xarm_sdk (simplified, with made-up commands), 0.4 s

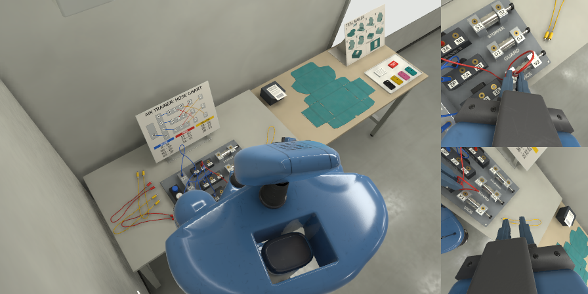R 433 -280 255, 60 30 -74, 79 -37 50, 22. L 397 -93 128, 46 -27 -84, -48 -88 2, 12. Base. Camera -262 286 1586, 49 -20 -85, -32 -95 4
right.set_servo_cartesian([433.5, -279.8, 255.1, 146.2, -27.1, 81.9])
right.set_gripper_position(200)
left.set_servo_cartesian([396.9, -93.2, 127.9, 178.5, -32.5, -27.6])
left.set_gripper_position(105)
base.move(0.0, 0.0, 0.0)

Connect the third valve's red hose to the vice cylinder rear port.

right.set_servo_cartesian([433.9, -279.3, 255.0, 146.1, -27.1, 81.9])
left.set_servo_cartesian([396.6, -92.4, 92.0, 180.3, -33.2, -28.3])
left.set_gripper_position(0)
base.move(-0.1, 0.0, 0.0)
